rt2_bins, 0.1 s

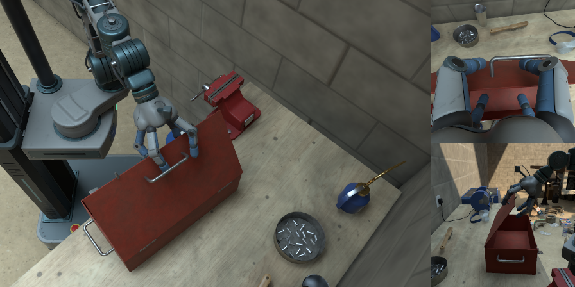R 393 -280 252, 35 -57 -74, -89 3 -45, 100, tips 0 -58 157, 55 0 157, 0 61 157, -62 0 158. Camera 422 -748 1102, 8 51 -86, 100 -4 7

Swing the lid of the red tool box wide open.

0 136 122 133 127 127 128 130 128 131 128 131 128 128 128 126 128 131 128 128
